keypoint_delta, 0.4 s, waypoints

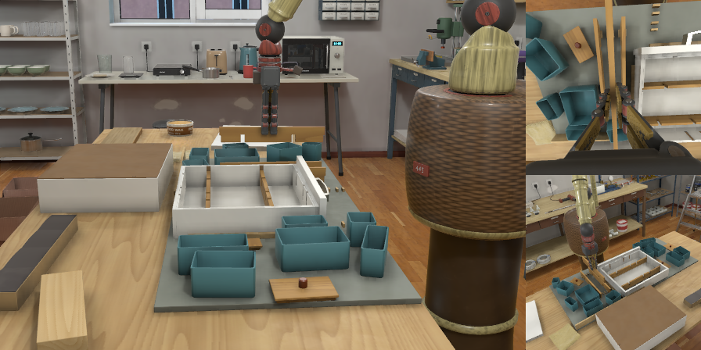R 19 338 1745, 0 100 0, 7 0 -100, 9. Base. Camera 509, 0 27 96, 100 0 0

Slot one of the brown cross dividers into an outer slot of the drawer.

R473429447502499491500499509 B500500500
